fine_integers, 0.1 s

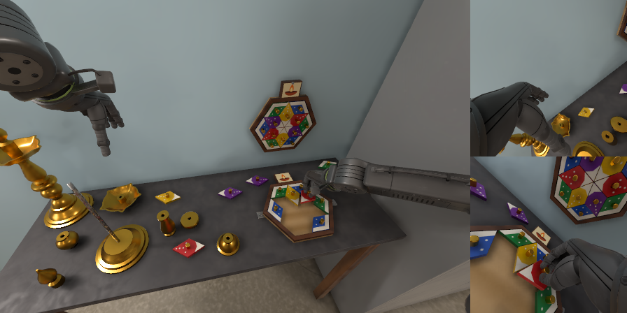R 476 -359 54, 0 -1 -100, 100 -6 0, 6, tips 12 30 104, 20 48 106, 6 49 105, -8 35 51, -18 33 47. L 503 140 343, 0 0 -100, -100 0 0, 81, tips 13 10 103, 18 -89 104, 3 -90 105, -11 -90 102, -24 -88 86. Base. Camera 141 -26 553, 74 -18 -65, -23 -97 0
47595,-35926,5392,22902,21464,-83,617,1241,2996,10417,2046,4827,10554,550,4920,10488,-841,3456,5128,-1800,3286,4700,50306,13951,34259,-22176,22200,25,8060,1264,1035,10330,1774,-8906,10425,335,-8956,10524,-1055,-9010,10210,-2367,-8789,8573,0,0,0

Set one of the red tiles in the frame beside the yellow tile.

47526,-35986,4944,22909,21444,-117,0,1318,3364,10336,1908,4518,10480,544,4814,10439,-847,3469,5108,-1718,3284,4768,50272,13933,34275,-22170,22196,27,8060,1264,1035,10330,1774,-8906,10425,335,-8956,10524,-1055,-9010,10210,-2367,-8789,8573,13,1,0
